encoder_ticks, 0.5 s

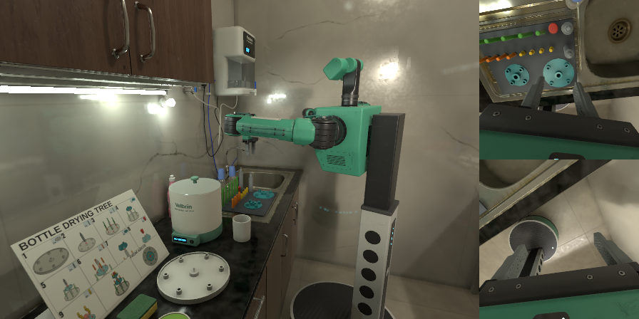R joints 124 77 -121 126 -83 88 -133, 437 -380 290, 0 0 -100, 0 -100 0, 110. L joints 94 18 -93 84 94 -89 69, 626 21 270, -1 0 -100, 4 -100 0, 48. Torso joints 761. Base. Camera -348 1270 609, 63 -74 -23, -76 -65 -2
3459,2921,672,3481,1107,3044,535,110,3117,2251,992,3007,3118,1035,2829,48,761,0,0,2048

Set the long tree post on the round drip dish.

3461,2921,674,3483,1108,3046,536,110,3060,2176,963,2794,3087,1085,2724,45,760,0,0,2048
